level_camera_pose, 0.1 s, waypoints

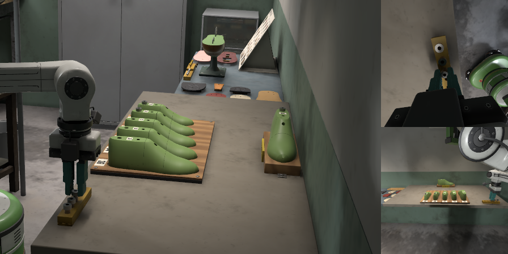R -213 517 1152, 0 100 0, -99 0 11, 15. Base. Camera 566, 2 31 95, 100 -5 0
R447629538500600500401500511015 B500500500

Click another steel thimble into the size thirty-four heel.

R450618543500600500400500510000
